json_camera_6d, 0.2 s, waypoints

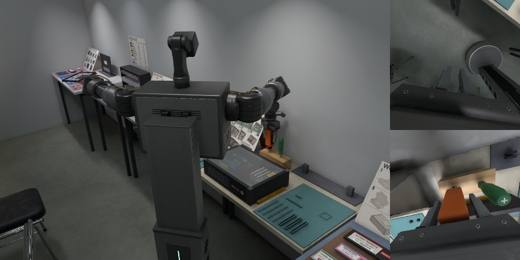R 447 48 1946, 7 91 42, 55 31 -77, 66. L -285 72 1856, 6 91 42, 74 24 -63, 20. Base. Camera 1054, -7 -91 -42
{"right": {"position": [0.447, 0.048, 1.946], "rotation": [0.830, -0.286, 0.479, 0.553, 0.313, -0.772], "gripper": 0.066}, "left": {"position": [-0.285, 0.072, 1.856], "rotation": [0.668, -0.351, 0.656, 0.741, 0.238, -0.628], "gripper": 0.020}, "base": [0.000, 0.000, 0.000]}

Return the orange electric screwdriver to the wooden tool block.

{"right": {"position": [0.447, 0.048, 1.946], "rotation": [0.830, -0.286, 0.479, 0.553, 0.313, -0.772], "gripper": 0.066}, "left": {"position": [-0.286, 0.072, 1.856], "rotation": [0.668, -0.351, 0.656, 0.741, 0.238, -0.628], "gripper": 0.020}, "base": [0.000, 0.000, 0.000]}
